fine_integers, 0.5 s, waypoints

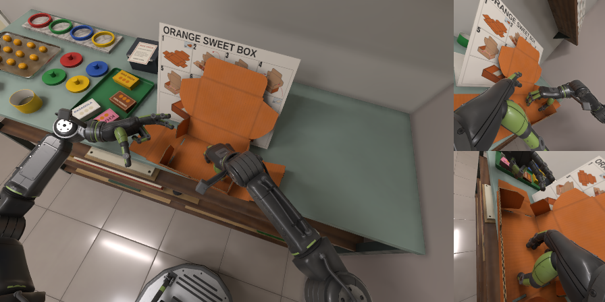R 533 148 878, 0 -1 -100, 50 86 -1, 61, tips 15 10 124, 24 84 126, 6 89 126, -10 40 66, -21 39 60. L 465 324 972, -13 -97 -20, -99 14 -7, 96, tips 17 31 114, 27 -143 97, 4 -129 119, -10 -37 59, -21 -38 54. Base. Camera 299 23 1510, 43 18 -89, 49 -87 6
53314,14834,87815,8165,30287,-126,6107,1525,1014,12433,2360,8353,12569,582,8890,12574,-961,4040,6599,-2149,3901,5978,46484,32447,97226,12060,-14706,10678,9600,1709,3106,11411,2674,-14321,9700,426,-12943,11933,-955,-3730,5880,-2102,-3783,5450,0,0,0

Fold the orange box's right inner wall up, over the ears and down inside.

51533,14114,86982,7884,30551,-752,5422,1532,1021,12434,2327,8223,12558,725,7631,12571,-962,4041,6604,-2128,3901,6030,45940,32402,97186,12050,-14701,10666,9600,1714,3104,11428,2702,-14313,9663,429,-12917,11932,-973,-3720,5840,-2051,-3792,5466,-11,-4,-3
